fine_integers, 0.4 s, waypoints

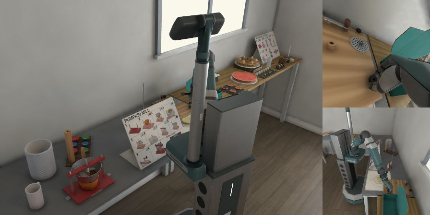R 585 -305 24, 0 0 -100, 85 -52 0, 11, tips 15 29 125, 15 66 126, 6 43 74. Base. Camera -878 866 1039, 74 -47 -48, -53 -85 2
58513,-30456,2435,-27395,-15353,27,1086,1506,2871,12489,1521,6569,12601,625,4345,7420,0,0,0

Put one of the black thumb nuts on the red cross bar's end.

58512,-30455,2686,-27397,-15349,34,0,1601,4077,12102,1712,5351,12233,629,4360,6992,-3,0,0
